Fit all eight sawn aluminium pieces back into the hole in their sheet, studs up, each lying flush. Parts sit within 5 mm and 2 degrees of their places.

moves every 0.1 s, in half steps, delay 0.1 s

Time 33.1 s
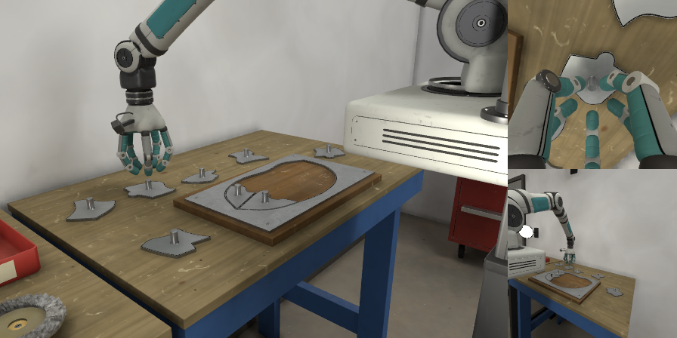C519 R435581487500600500466501594037t500474647i525492647m516522647r484522647l474492647e513461455

R502538500t500506500i494502500m497496500r503496500l505502500
R504524501t500506500i494502500m497495500r503495500l505502500
R504512501t500506500i494502500m497495500r503495500l505502500
R502504498t500506500i494502500m497495500r503495500l506501500
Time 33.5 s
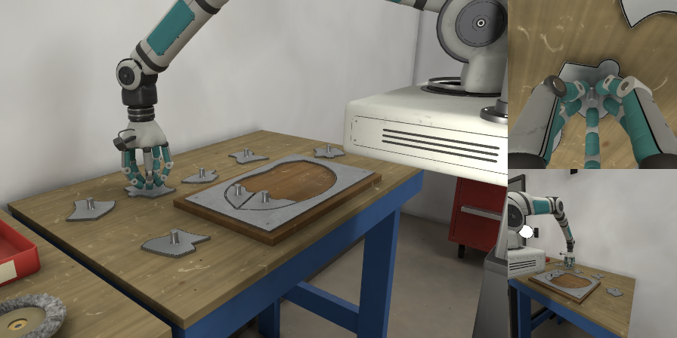C519 R435588487500600500466500594024t500482647i518494647m513517647r487517647l480494647e512465456

Rt500506500i494502500m496495500r504495500l506501500
Rt500506499i493502499m496495499r504495499l506502499
Ri493502499m496495499r504495499l506502499
Rt500500499i493502499m496495499r504495499l505502499
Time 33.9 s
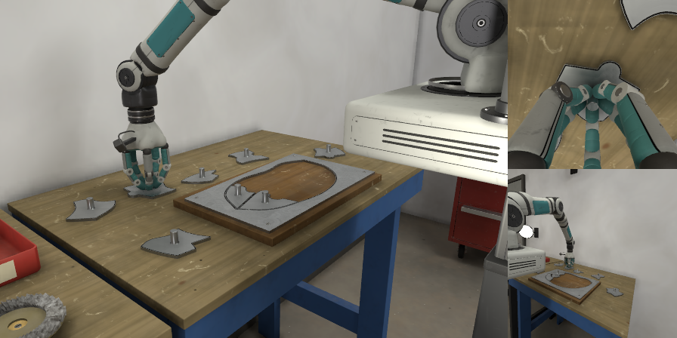C519 R435588487500600500466500594012t500488647i512496648m509512647r491512647l486495647e512465456

Ri499500499m499500500r500500499l505502500
R504498501t500504498i494502496m497496497r503496497l504501497
Rt500508496i489504493m494492494r506492494l508503494
Rt500509496i487504492m493490493r507490494l510503493
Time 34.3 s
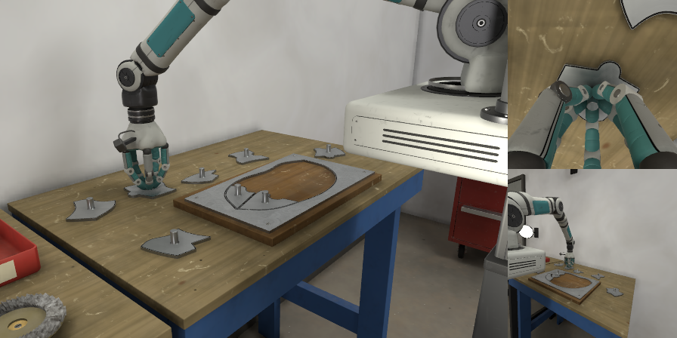C519 R435588487500600500466500594010t500488646i511496647m508511647r491512647l487496646e512465456

Rt500506497i490503494m495493495r506492495l508503495
R502494500
R502480500
R506462499
R521444495500502500500
